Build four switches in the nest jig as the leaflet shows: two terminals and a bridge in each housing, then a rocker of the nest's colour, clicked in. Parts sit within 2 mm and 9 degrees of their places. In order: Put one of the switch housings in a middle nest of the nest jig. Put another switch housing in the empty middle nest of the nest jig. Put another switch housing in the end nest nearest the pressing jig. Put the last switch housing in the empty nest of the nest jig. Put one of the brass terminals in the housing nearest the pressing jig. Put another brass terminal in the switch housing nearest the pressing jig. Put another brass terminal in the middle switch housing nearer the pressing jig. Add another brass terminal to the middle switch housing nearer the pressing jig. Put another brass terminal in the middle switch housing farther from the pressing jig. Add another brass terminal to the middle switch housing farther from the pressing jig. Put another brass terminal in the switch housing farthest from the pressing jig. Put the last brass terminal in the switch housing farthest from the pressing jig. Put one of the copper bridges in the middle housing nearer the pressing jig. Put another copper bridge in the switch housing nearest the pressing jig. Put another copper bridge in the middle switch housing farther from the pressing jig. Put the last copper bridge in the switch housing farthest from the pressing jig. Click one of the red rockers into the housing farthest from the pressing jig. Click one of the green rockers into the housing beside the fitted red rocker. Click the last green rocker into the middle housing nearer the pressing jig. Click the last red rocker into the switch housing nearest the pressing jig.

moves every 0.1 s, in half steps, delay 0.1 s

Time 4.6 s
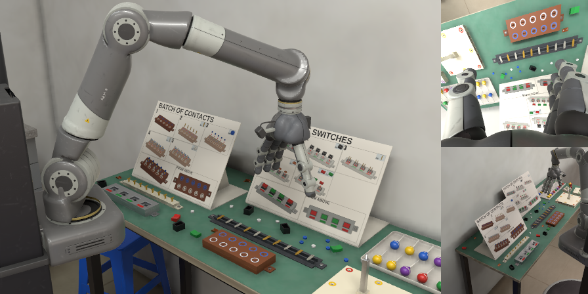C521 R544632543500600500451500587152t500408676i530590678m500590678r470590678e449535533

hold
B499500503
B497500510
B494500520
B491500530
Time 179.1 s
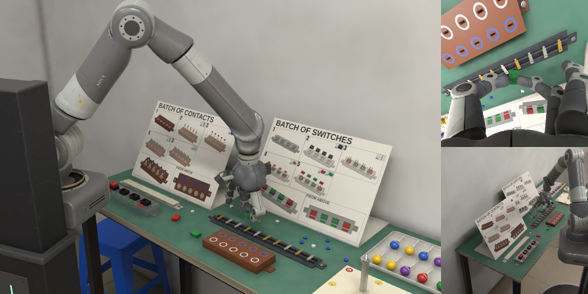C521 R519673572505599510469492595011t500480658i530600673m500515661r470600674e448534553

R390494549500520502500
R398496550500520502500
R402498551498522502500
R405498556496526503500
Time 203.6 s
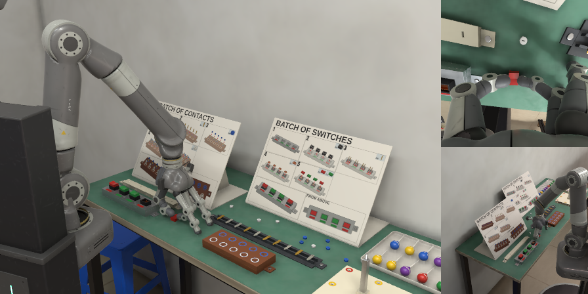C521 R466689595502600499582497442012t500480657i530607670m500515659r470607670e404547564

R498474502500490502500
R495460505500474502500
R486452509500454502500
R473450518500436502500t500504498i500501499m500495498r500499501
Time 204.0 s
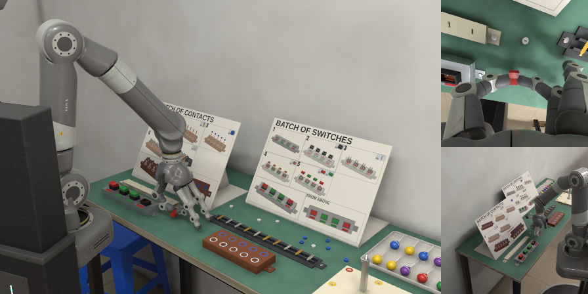C521 R465684595502600499585498447011t500480658i530602673m500515660r470601673e401547561

R461460526500426502500
R453474532500424502500
R452488532500426502500i500498501r500499500
R453496530500430502500
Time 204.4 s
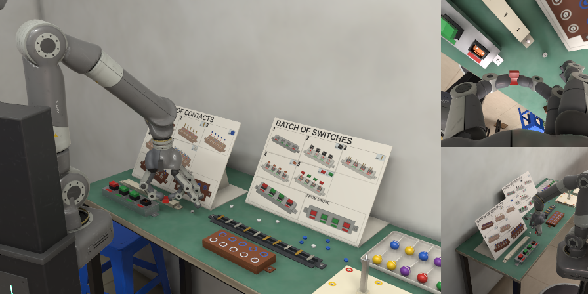C521 R458675599502600500600498495011t500481657i530603673m500515660r470601674e392546553

R457500529500436502500
R459502527500442502500
R461502526500452502500
R464504524500460502500
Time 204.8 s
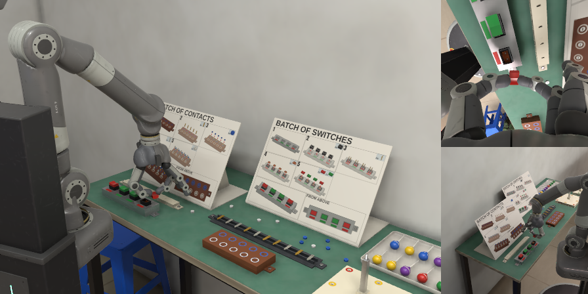C521 R448674606501600501589499546011t500481657i530601674m500515660r470600674e390546551

R471508518498468502500
R482512512500480502500
R491512506500490500500
R496506503
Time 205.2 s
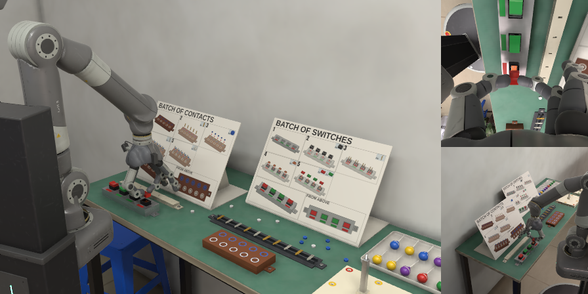C521 R441676611500600500571500571011t500481657i530601674m500515660r470600674e390546551

hold
hold
hold
R502506498500504502500
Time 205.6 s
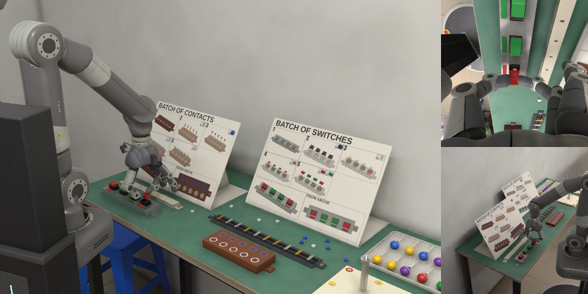C521 R440677612500600500570500572011t500481657i530601674m500515660r470600674e391546552

R502514498500506500500
R500514500500504500500
R500510500
R500508500
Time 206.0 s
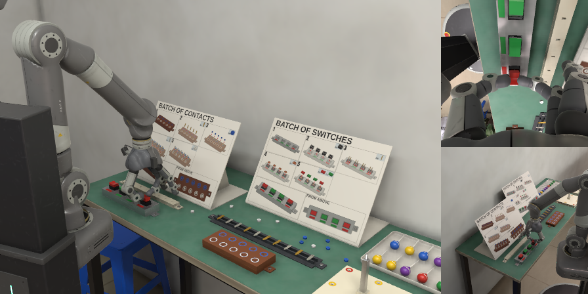C521 R440679611500600500572500570011t500481657i530601674m500515660r470600674e392546553

R500506500
hold
hold
R500504500t500505498i500501499m500492497r500502499
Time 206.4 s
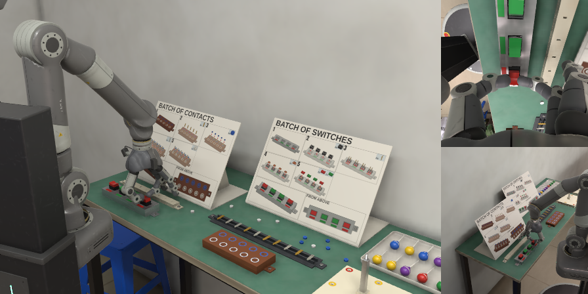C521 R440680611500600500572500570011t500481658i530601674m500515660r470600674e392546554

R500506500t500511494i500504498m500482490r500505498
R500512500t500517490i500503498m500474484r500503498
R500518500i500500499r500499500
R500524500i500497501m500472482
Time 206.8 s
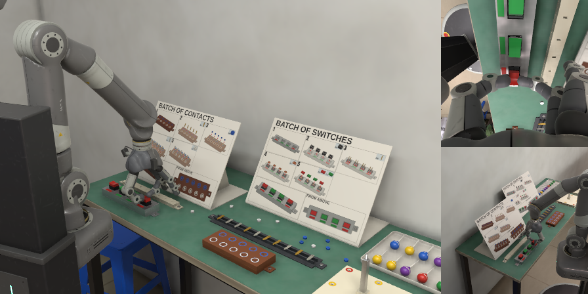C521 R440680611500600500572500570011t500481657i530603672m500516659r470604672e393546554

R500528500500500500500t500518490r500498501
R500530498i500498502m500471482r500498501
R500532498
Rt500520490i500497501m500470482r500497502
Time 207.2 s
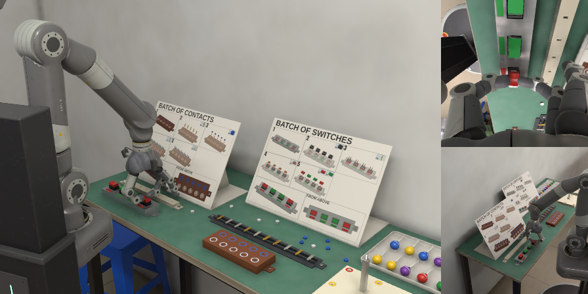C521 R440681612500600501572499570012t500480656i530601674m500516658r470600673e393546555

hold
R500522498i500497501r500497501
R500512498t500521490m500469482r500498501
R500504498t500521489i500498501m500469480r500498501
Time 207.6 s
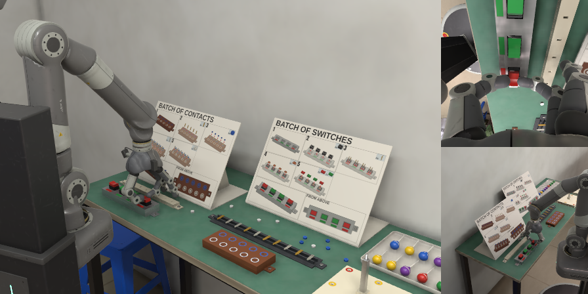C521 R440681612500600501572500570012t500480656i530597675m500515658r470597675e393546555

R500500498
R500500498
Rt500521487i500499501m500468478r500499501
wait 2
Rt500511494m500482490
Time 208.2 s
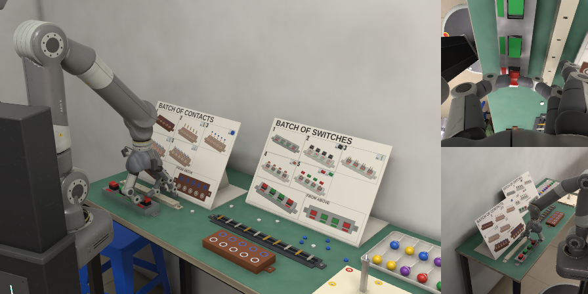C521 R440680611500600500572500570011t500481658i530595676m500515660r470595676e392546554

Rt500500499i500500499m500499500
Rt500498500m500501500r500501499
Rt500497500m500503500
Rt500496500i500501500m500505500
Rt500496500i500509496m500506500r500508496
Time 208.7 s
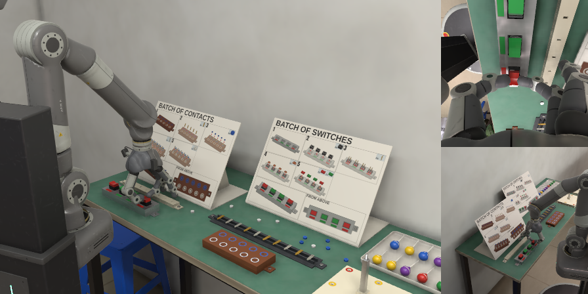C521 R440680611500600500572500570013t500479658i530595675m500516659r470596676e392546554

Ri500514492m500504500r500517491
Rt500499500i500517490r500517490
R500494500i500515490r500516489
R500484500i500511493r500511491
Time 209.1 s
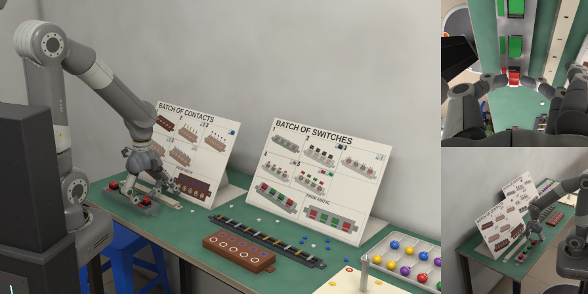C521 R440680611500600500572500570022t500476658i530608669m500521660r470610669e392546554

R500470502i500509494r500510492
R498452502i500507495
R495430505i500505496r500504497
R488408511i500503497
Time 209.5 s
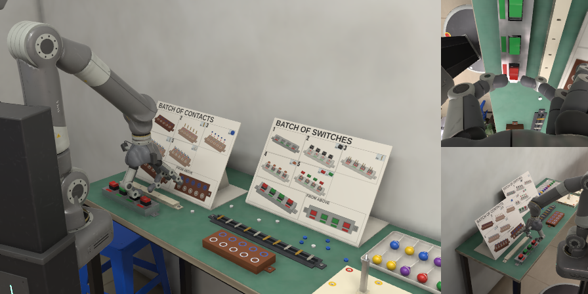C521 R440673612500600501572500570022t500476658i530622660m500521660r470623658e389546549

R474412524r500501499e465508468
R457440539e469504496
R454472544e486500509
R463492536r500502498e502498510
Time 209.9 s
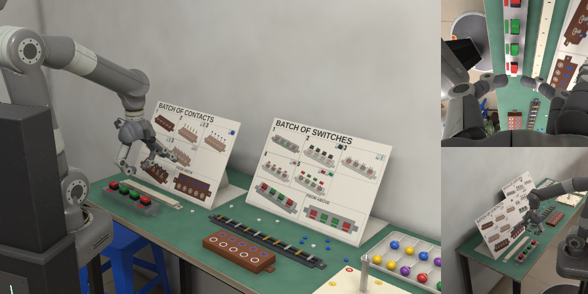C521 R436657615500600501572499570022t500476658i530624657m500521660r470624658e381548542

R478500521
R492500510
R498500502
hold
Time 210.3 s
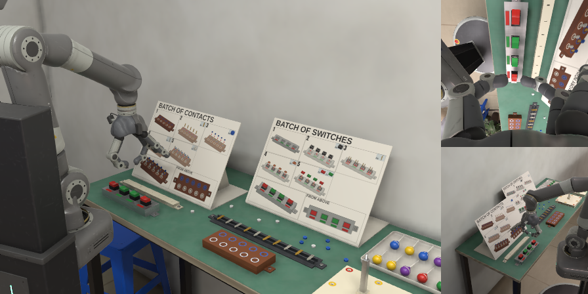C521 R429655622500600500572500570022t500476658i530624657m500521660r470623659e382548544

hold
hold
hold
hold
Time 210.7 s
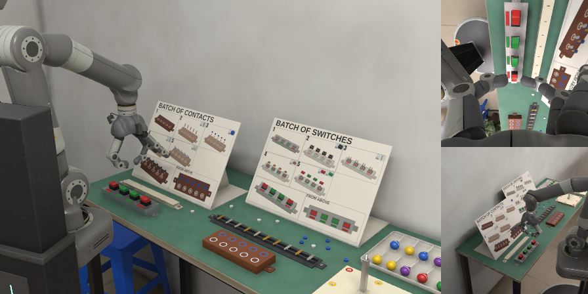C521 R429655622500600500572500570022t500476658i530624657m500521660r470623659e382548544

hold
hold
hold
hold
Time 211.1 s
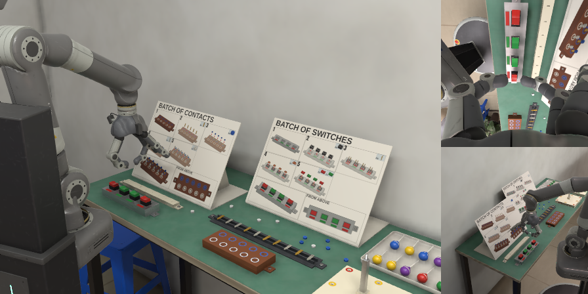C521 R429655622500600500572500570022t500476658i530624657m500521660r470623659e382548544

done
